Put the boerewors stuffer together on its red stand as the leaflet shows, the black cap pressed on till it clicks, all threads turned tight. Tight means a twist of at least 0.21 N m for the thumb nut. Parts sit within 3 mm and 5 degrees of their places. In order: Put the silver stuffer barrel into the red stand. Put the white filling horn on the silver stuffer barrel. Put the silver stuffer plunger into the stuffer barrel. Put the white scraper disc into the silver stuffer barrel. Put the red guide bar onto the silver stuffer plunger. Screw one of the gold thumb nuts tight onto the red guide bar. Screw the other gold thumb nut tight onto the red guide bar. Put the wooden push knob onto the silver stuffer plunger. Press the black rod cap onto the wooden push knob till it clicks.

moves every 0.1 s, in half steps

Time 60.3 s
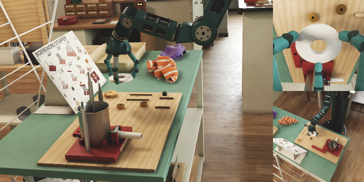C519 R474614618498600501575502434085t500449652i544526652m457525652e552572595

R469444416500484500500i473480492m526482492
R471442415500486500500i473480492m526481492
R472444414497486499500i473479492m526481492
R472446414497486499500t500519497i473479492m526481492
R476446412499486498500i474479492m526481492
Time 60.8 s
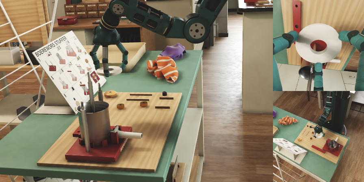C519 R466599594498600500584502445085t500449652i544526652m457525652e543567587

R477446409499486498500i474479492m526481492
R475446410499486498500i474478492m526481492
R476446412499488498500i474478492m526480492
R478448411500488500500i474478492m525480492
R478448411500486500500t500520497i474478492m525480492
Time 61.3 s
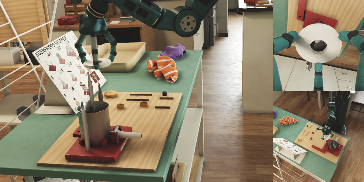C519 R459584569499600501590501456085t500449652i544526652m457525652e533559576

R478448411499486498500i474478492m525480492
R478454415499488498500i474478492m525480492
R483482436498490501500i474478492m525480492
R489510458498494501500i474478492m525480492
R495524480i475478492m524480492
